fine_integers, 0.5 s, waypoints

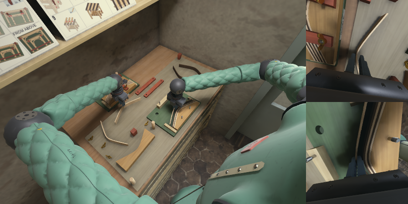R 582 -244 51, 0 0 -100, -99 -15 0, 4. L 841 -1 69, 0 0 -100, -98 -17 0, 13. Base. Camera 199 224 914, 48 -36 -80, -66 -75 -5
58196,-24404,5085,23823,-20478,26,414,84058,-147,6924,-24054,20159,17,1314,0,0,0

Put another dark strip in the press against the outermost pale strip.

58196,-24404,6285,23821,-20467,-81,1914,84064,-142,6902,-24059,20162,16,1314,1,9,6
